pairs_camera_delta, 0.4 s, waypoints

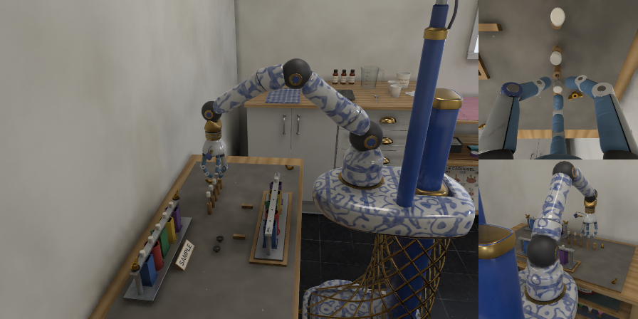R -89 53 1454, 3 89 45, -77 -26 58, 27, tips 0 -21 146, 18 10 146, -19 11 147. Base. Camera 1681, -4 -89 -45

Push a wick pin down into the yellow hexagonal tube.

position x=+0 y=+0 z=+1 rotation rx=+0.0 ry=+0.0 rz=+0.1 grip=-8 thumb thumb_x=+0 thumb_y=+4 thumb_z=+0 index index_x=-3 index_y=-2 index_z=+0 middle middle_x=+5 middle_y=-3 middle_z=+0
